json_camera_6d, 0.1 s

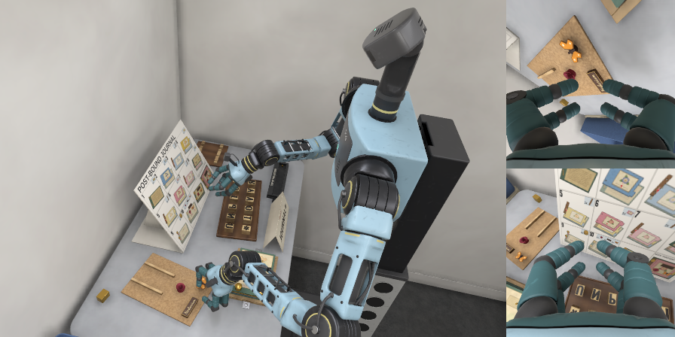R -131 65 1283, -81 52 28, -17 -65 74, 16, tips 19 -16 131, 19 16 131, -19 16 131, -19 -16 131. L -148 372 1119, -57 54 61, 42 84 -35, 27, tips 18 22 109, 19 -22 109, -19 -22 109, -19 22 109. Base. Camera 1083, 9 -76 -64
{"right": {"position": [-0.131, 0.065, 1.283], "rotation": [-0.567, -0.550, -0.613, -0.169, -0.651, 0.740], "gripper": 0.016, "thumb": [0.019, -0.016, 0.131], "index": [0.019, 0.016, 0.131], "middle": [-0.019, 0.016, 0.131], "ring": [-0.019, -0.016, 0.131]}, "left": {"position": [-0.148, 0.372, 1.119], "rotation": [0.704, -0.060, 0.707, 0.422, 0.836, -0.350], "gripper": 0.027, "thumb": [0.018, 0.022, 0.109], "index": [0.019, -0.022, 0.109], "middle": [-0.019, -0.022, 0.109], "ring": [-0.019, 0.022, 0.109]}, "base": [0.000, 0.000, 0.000]}

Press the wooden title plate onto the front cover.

{"right": {"position": [-0.131, 0.064, 1.283], "rotation": [-0.567, -0.551, -0.612, -0.169, -0.650, 0.741], "gripper": 0.016, "thumb": [0.019, -0.016, 0.131], "index": [0.019, 0.016, 0.131], "middle": [-0.019, 0.016, 0.132], "ring": [-0.019, -0.016, 0.131]}, "left": {"position": [-0.163, 0.378, 1.114], "rotation": [0.625, -0.291, 0.725, 0.639, 0.723, -0.261], "gripper": 0.028, "thumb": [0.018, 0.021, 0.109], "index": [0.019, -0.022, 0.109], "middle": [-0.019, -0.023, 0.109], "ring": [-0.019, 0.022, 0.109]}, "base": [0.000, 0.000, 0.000]}
